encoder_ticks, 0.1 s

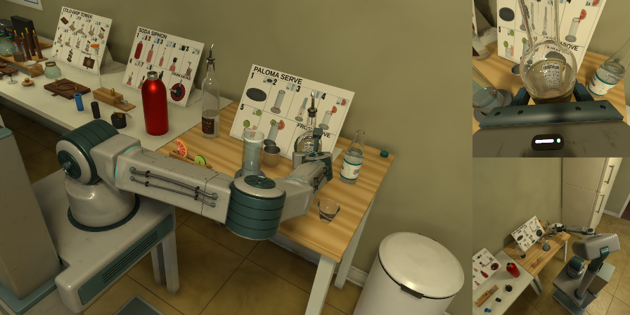R joints 87 87 71 95 -20 20 98, 629 -278 130, 80 43 -43, 51 -86 9, 75. Torso joints 600. Base. Camera -302 -602 774, 69 44 -57, 57 -82 4
3034,3036,2857,3125,1824,2279,3160,75,600,0,0,2048

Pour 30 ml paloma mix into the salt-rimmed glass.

3045,3035,2858,3157,1785,2211,3108,60,600,0,0,2048
